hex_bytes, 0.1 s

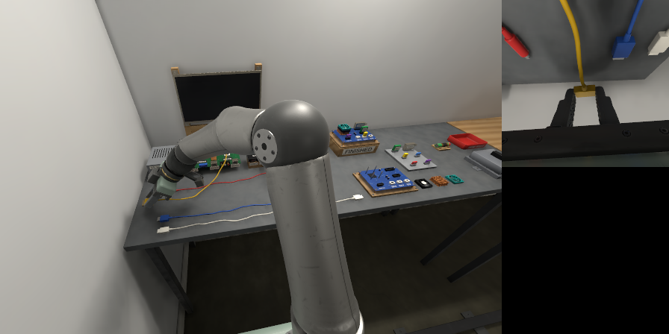R -317 488 422, -66 73 -16, 24 1 -97, 27. Base. Head -10 40. Camera 540, 0 64 77, 100 0 0

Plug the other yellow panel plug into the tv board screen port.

805795758772913704FFF800800800800800
